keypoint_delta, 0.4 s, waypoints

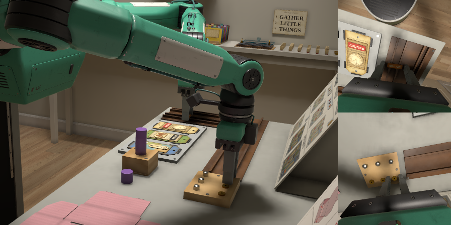R 140 369 802, 0 100 0, 34 0 94, 24. L 73 374 1239, 0 100 0, 24 0 97, 55. Base. Camera 393, 1 29 96, 100 -5 0

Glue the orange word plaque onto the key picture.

R500502500499500496501500504 L500500500495500481505500519 B500500500
